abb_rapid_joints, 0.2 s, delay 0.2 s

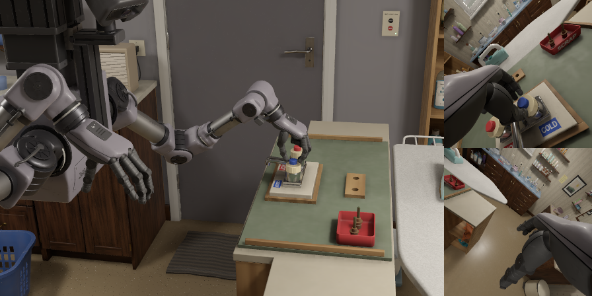R joints 50 96 120 -79 98 -150, 305 -370 416, 0 0 -100, 100 0 0, 96, tips 15 -12 123, 26 105 124, 5 106 125, -16 106 122, -40 102 103. L joints 22 40 111 37 -91 11, 537 443 127, 1 4 -100, -100 2 0, 29, tips 15 -22 124, 22 -67 126, 5 -65 126, -12 -42 57, -27 -39 52. Torso joints 674. Base. Camera 728 -1313 927, -21 89 -40, 98 21 -4
T_ROB_R: MoveAbsJ [49.9,95.8,119.7,-78.6,98.3,-150.1], vmax, fine, tool0;
T_ROB_R: g_MoveTo 96.0;
T_ROB_R: Set_thumb [15.0,-12.0,123.1];
T_ROB_R: Set_index [25.9,105.4,124.4];
T_ROB_R: Set_middle [5.0,106.3,125.3];
T_ROB_R: Set_ring [-16.1,106.2,121.7];
T_ROB_R: Set_little [-39.7,102.0,103.2];
T_ROB_L: MoveAbsJ [22.0,39.6,110.8,36.7,-91.2,10.6], vmax, fine, tool0;
T_ROB_L: g_MoveTo 28.9;
T_ROB_L: Set_thumb [15.0,-22.1,124.5];
T_ROB_L: Set_index [22.3,-67.2,125.6];
T_ROB_L: Set_middle [5.0,-64.7,125.8];
T_ROB_L: Set_ring [-11.7,-41.8,57.3];
T_ROB_L: Set_little [-27.5,-39.0,52.4];
Set_torso [674.0];
Set_base [0.0,0.0,0.0];

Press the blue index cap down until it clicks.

T_ROB_R: MoveAbsJ [49.9,95.7,119.7,-78.6,98.4,-150.1], vmax, fine, tool0;
T_ROB_L: MoveAbsJ [28.4,35.8,104.5,35.9,-93.2,7.3], vmax, fine, tool0;
T_ROB_L: g_MoveTo 45.4;
T_ROB_L: Set_thumb [15.0,-15.8,124.4];
T_ROB_L: Set_index [23.3,-76.3,125.6];
T_ROB_L: Set_middle [5.0,-76.8,125.8];
T_ROB_L: Set_ring [-11.5,-40.3,65.0];
T_ROB_L: Set_little [-27.3,-37.4,58.5];
Set_base [0.0,-0.1,0.0];
